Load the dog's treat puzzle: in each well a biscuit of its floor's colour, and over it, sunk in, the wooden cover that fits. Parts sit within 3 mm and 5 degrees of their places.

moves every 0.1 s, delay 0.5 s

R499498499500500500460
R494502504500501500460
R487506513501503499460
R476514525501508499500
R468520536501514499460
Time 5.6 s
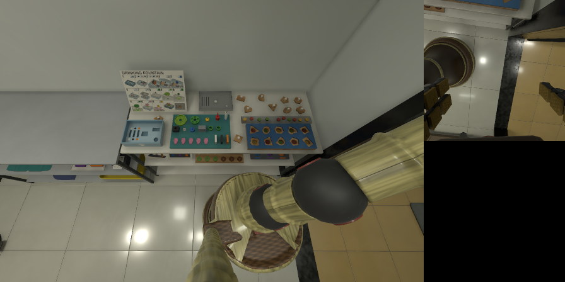C565 R659692309499600499599501517132e594546280

R463525542500519500460
R462526543500522501460
R462526543501524501460
R463525542502526500460
R462526542502527500460
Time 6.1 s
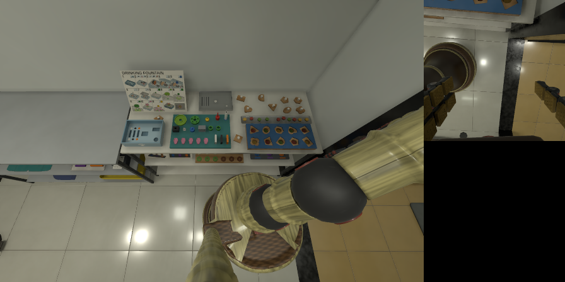C565 R651697319500600500600500506114e592547286

R462525543502528500463
R462526543502528501500
R462526543501528501500
R462526543501527501500
R462525543502526500500
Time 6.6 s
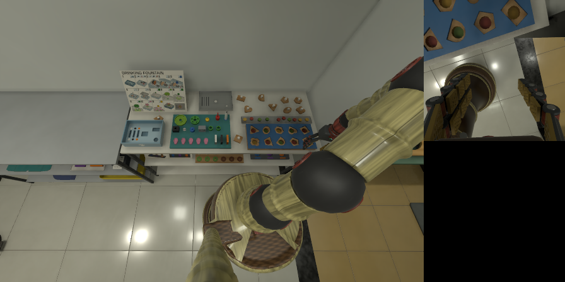C565 R632711340501600499593499464068e590554301

R462525543502525500500
R462525543502523501500
R467522538502518501500
R474517528501512501500
R484509516501507500500
